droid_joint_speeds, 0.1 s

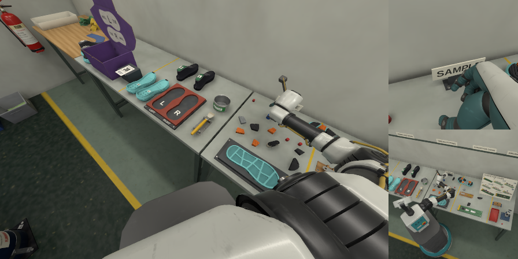R joints -12 68 93 17 -63 130, 425 -669 79, 52 -9 -85, -14 -99 3, 30, tips 15 16 124, 15 77 126, 7 43 74, -9 40 66, -21 39 59. Torso joints 332. Base. Camera 82 -32 601, 53 -21 -82, -35 -94 1

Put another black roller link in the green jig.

[0.42, -0.31, -0.22, -0.22, -0.81, 0.29, 0.69, 0.000, 0.000, 0.000, 0.000, 0.000, 0.000, 0.000, 0.000, 0.000, 0.000, 0.000, 0.000, 0.000, 0.000, 0.000, 0.000, 0.000, 0.000, 0.00]
